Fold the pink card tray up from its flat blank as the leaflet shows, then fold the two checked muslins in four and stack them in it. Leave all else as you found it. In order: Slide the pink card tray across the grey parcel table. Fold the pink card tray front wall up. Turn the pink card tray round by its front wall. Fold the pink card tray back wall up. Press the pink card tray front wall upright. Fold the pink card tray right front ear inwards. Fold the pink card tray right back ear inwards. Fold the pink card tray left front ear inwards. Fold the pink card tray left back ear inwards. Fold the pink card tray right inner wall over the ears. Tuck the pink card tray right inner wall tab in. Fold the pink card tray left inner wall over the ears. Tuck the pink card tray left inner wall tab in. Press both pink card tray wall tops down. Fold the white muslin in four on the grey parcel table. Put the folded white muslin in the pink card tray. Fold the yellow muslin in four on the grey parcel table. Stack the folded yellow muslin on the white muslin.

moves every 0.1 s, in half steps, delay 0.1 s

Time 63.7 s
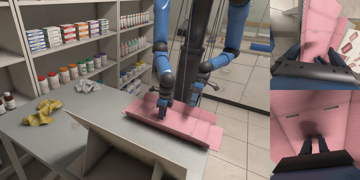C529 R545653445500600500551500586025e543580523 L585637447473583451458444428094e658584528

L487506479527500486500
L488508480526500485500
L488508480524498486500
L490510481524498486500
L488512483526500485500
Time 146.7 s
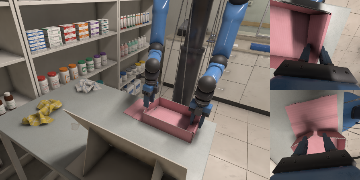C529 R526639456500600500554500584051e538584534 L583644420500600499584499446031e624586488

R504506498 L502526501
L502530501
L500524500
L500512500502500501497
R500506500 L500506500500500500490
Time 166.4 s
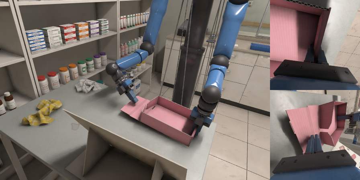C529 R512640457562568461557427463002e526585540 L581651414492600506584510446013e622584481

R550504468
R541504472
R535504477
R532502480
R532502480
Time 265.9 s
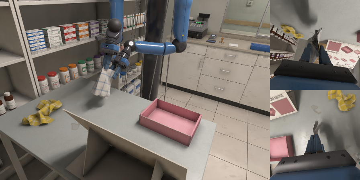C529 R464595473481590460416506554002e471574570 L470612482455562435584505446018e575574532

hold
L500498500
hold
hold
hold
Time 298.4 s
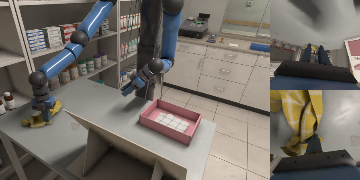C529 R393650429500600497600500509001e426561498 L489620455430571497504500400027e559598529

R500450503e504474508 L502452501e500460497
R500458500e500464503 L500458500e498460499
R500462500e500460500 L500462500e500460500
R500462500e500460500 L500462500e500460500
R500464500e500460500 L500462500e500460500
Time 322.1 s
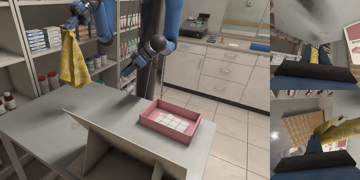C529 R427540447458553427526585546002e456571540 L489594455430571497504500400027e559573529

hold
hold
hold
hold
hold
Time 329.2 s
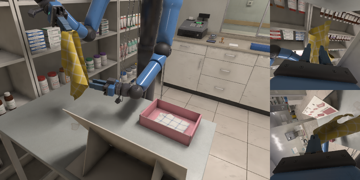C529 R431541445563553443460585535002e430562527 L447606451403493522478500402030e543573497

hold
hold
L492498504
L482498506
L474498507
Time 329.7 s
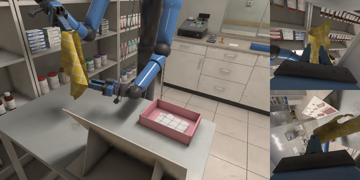C529 R431541445563553443460585535002e430562527 L445606451403493522478500402030e542573497

L471498507500500500494
L475498508
L482498503
L490498502
L499500502
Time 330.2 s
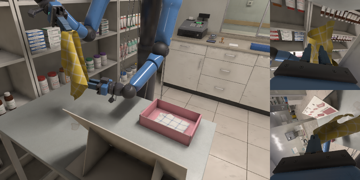C529 R431541445563553443460585535002e430562527 L439606452403493522478500403024e539573495

hold
L502500501500500500476
L500500500
hold
hold
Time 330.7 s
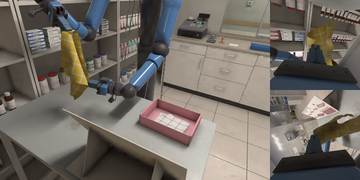C529 R431541445563553443460585535002e430562527 L439606453403493522478500403002e539573495

hold
hold
hold
hold
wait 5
R496498507503502500500 L510496501497500495500
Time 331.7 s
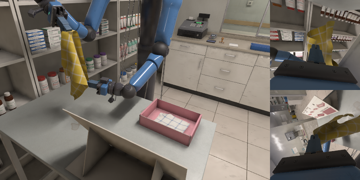C529 R431541445563553443460585535002e430562527 L439606453403493522478500403002e539573495

R496498515504506498500 L518492500495500491500
R495498522507512498500 L528490500490498487500
R494498529508514496500 L536488501487498484500
R493498530509516495500 L538484501486498483500
R493500530509516495500 L537484502486500483500
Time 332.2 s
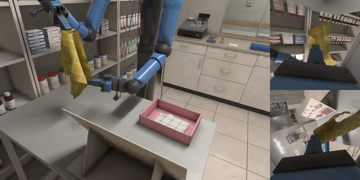C529 R430541450559555441466583543002e431564531 L446604452402506521479494402002e547574504

R491504529509514495500 L536484501486500483500
R493506528509514495500 L534484500486498483500
R493508528509516495500 L534484500486498483500
R494508529509516495500 L534484500486500483500
R497510529511516496500 L533484501486500483500
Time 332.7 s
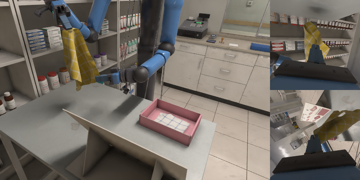C529 R427543458552558437478580555002e433567537 L457599452405526518478485404002e552575512

R497514529511516496500 L533484501486498483500
R497518529509514495500 L531484500486498483500
R498518527508514496500 L530486502486498483500
R498522527508516496500 L530486502486500483500
R498524527509516495500 L530488502486500483500
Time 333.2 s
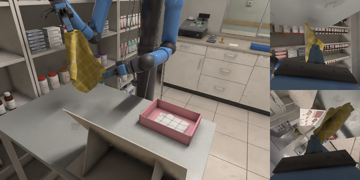C529 R426547466545562435490575565002e438570544 L466595453411544511476475406002e555575517

R498526527509516495500 L529488503486498483500
R501528527511516496500 L529490503487498481500
R502530525509516495500 L527490505487500481500
R502534525509514495500 L526490503486500483500
R502536525509514495500 L526492503486498483500
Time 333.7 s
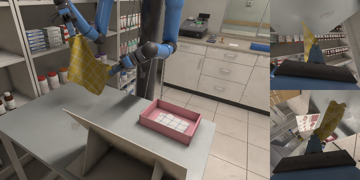C529 R426555473538565435504569572002e445573553 L474592454420560504472468410002e557574521

R504538527509516495500 L526494503486498483500
R505540525510516498500 L523496504486498483500
R506542524510516498500 L522496505486498483500
R506544524509516495500 L522496505487500481500
R506546524509516495500 L522496505487500481500
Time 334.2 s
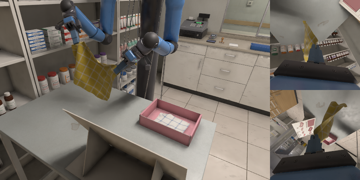C529 R428567480531570436518562576002e456575563 L481591455431572493467461414002e559574524

R506548524509516495500 L520496507486498483500
R509548523509516495500 L518498507486498483500
R511550522509516495500 L518498507486500483500
R513552521508516496500 L518498507486500483500
R513552521510516498500 L516500508486498483500
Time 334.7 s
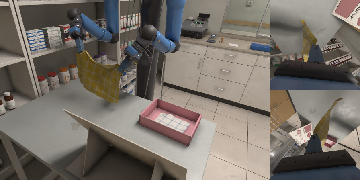C529 R430581487525574438533554578002e467574574 L486590456445581482461456419002e563573526

R512550520511514496500 L514500509486498483500
R511542515508512496500 L512500507489498485500
R509530510505510497500 L507500504493498489500
R503514505 L503498503497500495500
hold
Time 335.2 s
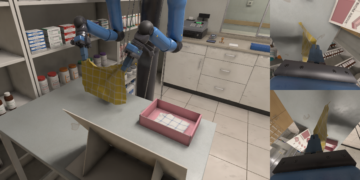C529 R433592491520578441543547577002e473573581 L489590458456586473456453423002e566573526

R500500500
hold
hold
L500500500
hold
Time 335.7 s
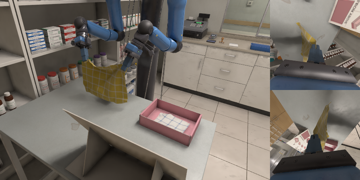C529 R433592491520578441543547577002e473573581 L489590458456586473456453423002e566573526

hold
hold
hold
hold
hold
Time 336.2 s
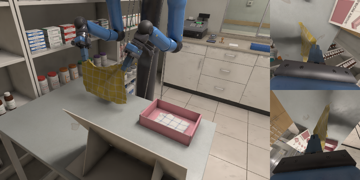C529 R433592491520578441543547577002e473573581 L489590458456586473456453423002e566573526

hold
hold
hold
hold
R499506502503500497500 L500506500503500497500
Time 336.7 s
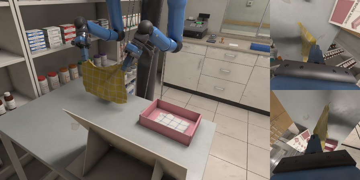C529 R433592491520578441543547577002e473573581 L489590458456586473456453423002e566573526

R496512502506500492500 L501512498507500495500
R496518502512500489500 L501520498514500493500
R496524502515498489500 L501526498518500491500
R494526501516498487500 L503528497516500490500
R493526502517498486500 L503528497517500488500
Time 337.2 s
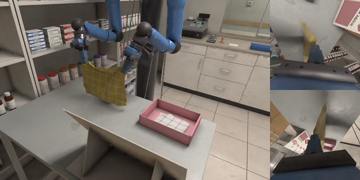C529 R432597491527581449546536581002e468574576 L490595458462591482454464419002e561574522

R493526499516498487500 L499528494516500490500
R491528492513498487500 L496528489515500492500
R490530484512500489500 L493530484515502492500
R486530476512500489500 L488530477515502492500
R483530473512500489500 L485530472512500492500
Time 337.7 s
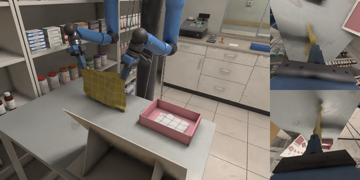C529 R430605489538584460549519585002e460575567 L489604455470595497450481415002e553575513

R483530473510500491500 L485530472512498492500
R483530473508500491500 L483530473511500493500
R482530472508500491500 L482530472509500495500
R482528469507500495500 L482528469507500495500
R483528467504500498500 L481526466505500497500
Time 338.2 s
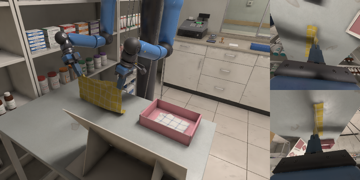C529 R425614481546583468549506587002e451574557 L484612447476597507450494414002e545574503

R481528466504500498500 L481528466504500498500
R478528466504500498500 L481528466504500498500
R478526466504500498500 L481528466504500498500
R481526466504500498500 L480526468503500497500
R481526466 L480524468501500498500
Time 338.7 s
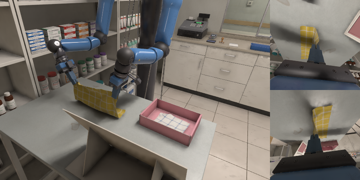C529 R419622471548583472549501587002e443572547 L478620437479597512450499414002e538572493

R480524465 L480522465
R478520464 L479522462
R478520464502502501500 L478522464
R478522464 L480522465
R478520466500500500500 L480520465
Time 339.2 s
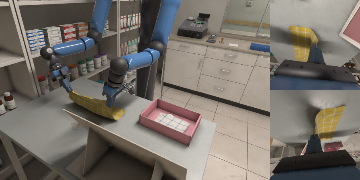C529 R414629461548583472550500587002e435567537 L472627427479597512450500414002e531568484

R483516473 L485516472
R488512480 L490512481
L495504491
hold
R502498501 L502498501
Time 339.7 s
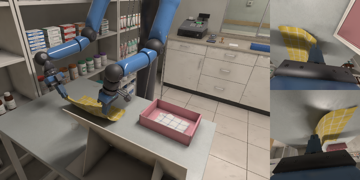C529 R410632455548583472549500587002e431564532 L469631421479597512450500414002e528565479

hold
hold
R504500508497496503500 L504500508497500500500
R507502516492494506500 L510500519493502502500
R515500526487490510500 L517498530489504507500
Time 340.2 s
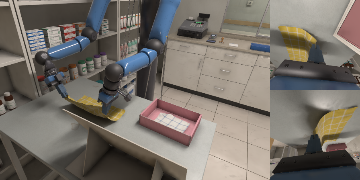C529 R411632457547584471547504588002e433566535 L470631423478597509449497414002e530567482

R520498535485486511500 L521496538485506508500
R522498539484486513500 L524496543484506507500
R522500536481486513500 L524498540484506507500
R517506533482486516500 L522504536482506509500
R514512530483488520500 L519512534480506509500
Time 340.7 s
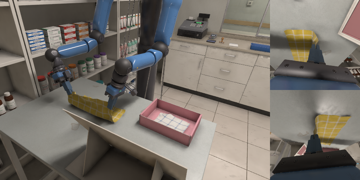C529 R416632466541584464535522591002e444572548 L476630433472596497446482418002e542574499

R515516528482488522500 L519516534478506508500
R518516528481488523500 L519516534478506508500
R515514528482488524500 L520516532478506508500
R515516528485488524500 L518520531479506506500
R514522524489490522500 L515524528482504503500
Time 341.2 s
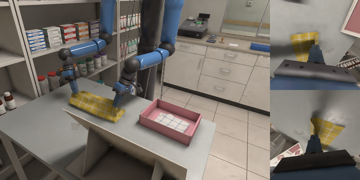C529 R420637474527584454517543589002e456575563 L481635442465591479443462427002e555575516

R512526520491492521500 L514528524485502503500
R510526519491494521500 L512530523485502503500
R510526519492494522500 L513530521485504503500
R509524518492496519500 L512526520486502501500
R508522515493498515500 L510524516489500501500
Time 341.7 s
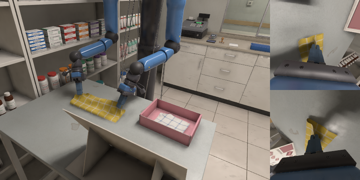C529 R423644480513584448501553585002e464575572 L485643449462586467442450436002e564574523

R507522511494500513500 L508524512490500502500
R505520509494500511500 L507524511490502502500
R504516508495500509500 L504520508492502504500
R502510504496500507500 L503514505493500502500
R503506503
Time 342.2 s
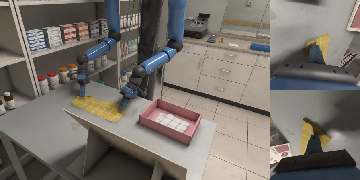C529 R425649482505582443494557582002e467574577 L486649452460582459443443441002e567573525

L502502501
L500500500
hold
hold
hold
R497496497 L497496495
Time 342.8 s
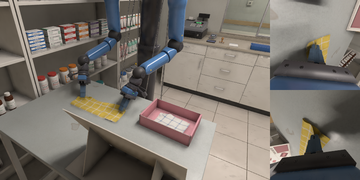C529 R425649483504582443494557582002e467574577 L487649452460582459443442441002e567573525

R495496493 L493494489
R495500491 L492500485
R496504492 L493506486
hold
R498500499
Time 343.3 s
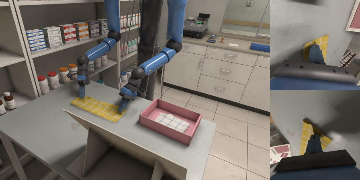C529 R424650481504582443494557582002e466574575 L485650449460582459443442441002e565573523

hold
hold
hold
R500498500500500500516 L498500499500500500516
L498498499
